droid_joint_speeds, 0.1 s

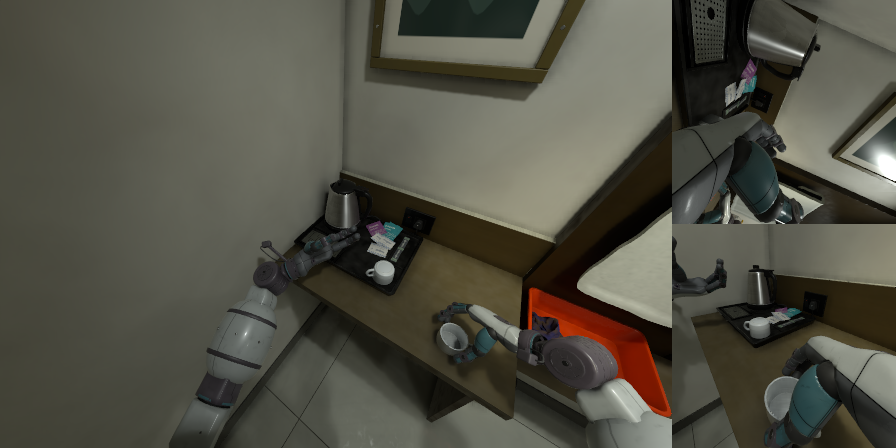R joints -7 39 14 126 61 -56 15, 457 -313 816, -2 49 -87, 100 4 0, 87, tips 21 4 153, 30 111 155, 6 112 155. L joints 27 12 -12 98 117 -54 58, 642 0 1018, -11 -69 72, -69 57 45, 84, tips 21 -6 153, 30 -110 155, 5 -111 154. Torso joints 496. Base. Head 2 42. Camera 189 3 1470, 74 3 -67, 4 -100 0

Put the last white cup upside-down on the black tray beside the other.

[0.00, 0.00, 0.00, 0.00, 0.00, 0.00, 0.00, 0.32, 0.000, 0.019, 0.000, 0.000, -0.026, 0.000, 0.000, -0.025, 0.000, 0.00, 0.00, 0.00, 0.00, 0.00, 0.00, 0.00, 0.29, 0.000, 0.000, 0.000, 0.000, 0.000, 0.000, 0.000, 0.000, 0.000, 0.000, 0.000, 0.000, 0.00, 0.00, 0.00]
